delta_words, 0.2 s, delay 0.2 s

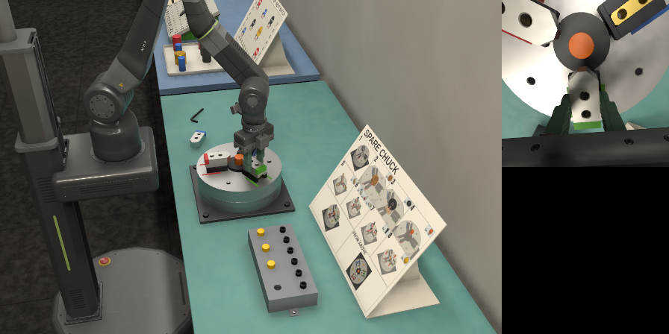R 6 921 1289, 0 100 0, 75 0 66, 34. Base. Camera 1051, 0 59 81, 100 0 0

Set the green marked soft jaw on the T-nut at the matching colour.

R down 1 away 1 tipaway 0 open 15 B500500500
